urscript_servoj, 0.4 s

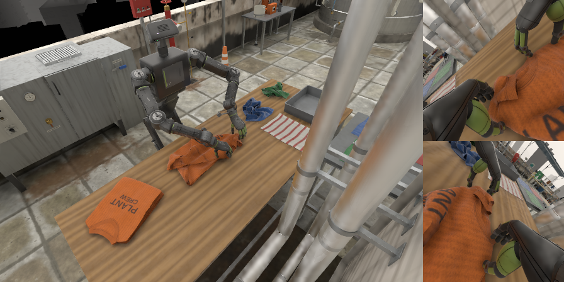R joints 67 18 -79 50 97 -50 -47, 609 -65 35, 0 -1 -100, 40 92 -1, 50, tips 15 15 124, 21 79 125, 4 79 126, -13 79 121, -28 82 109. L joints 61 36 -83 92 34 -59 63, 555 134 38, 0 -1 -100, -100 10 0, 59, tips 15 -10 125, 21 -84 125, 4 -84 125, -13 -84 121, -28 -87 109. Torso joints 459. Base. Camera 1318 -796 1113, -54 49 -68, 70 72 -4
servoj([1.1625, 0.3160, -1.3761, 0.8717, 1.6843, -0.8688, -0.8167]) # right
rq_move(123) # right
set_thumb([0.015, 0.015, 0.124]) # right
set_index([0.021, 0.079, 0.125]) # right
set_middle([0.004, 0.079, 0.126]) # right
set_ring([-0.013, 0.079, 0.121]) # right
set_little([-0.028, 0.082, 0.109]) # right
servoj([1.0733, 0.6301, -1.4572, 1.6070, 0.5918, -1.0349, 1.1004]) # left
rq_move(99) # left
set_thumb([0.015, -0.010, 0.125]) # left
set_index([0.021, -0.084, 0.125]) # left
set_middle([0.004, -0.084, 0.125]) # left
set_ring([-0.013, -0.084, 0.121]) # left
set_little([-0.028, -0.087, 0.109]) # left
set_torso([0.459])
set_base([0.000, 0.000, 0.0000])

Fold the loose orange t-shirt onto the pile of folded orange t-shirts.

servoj([1.1458, 0.2983, -1.3668, 0.8333, 1.6886, -0.8626, -0.8498]) # right
rq_move(122) # right
set_thumb([0.015, 0.014, 0.124]) # right
set_ring([-0.013, 0.080, 0.121]) # right
set_little([-0.028, 0.081, 0.109]) # right
servoj([1.0524, 0.6204, -1.4602, 1.5838, 0.5711, -1.0139, 1.1050]) # left
rq_move(98) # left
set_little([-0.027, -0.086, 0.109]) # left
set_base([0.000, 0.000, -0.0001])
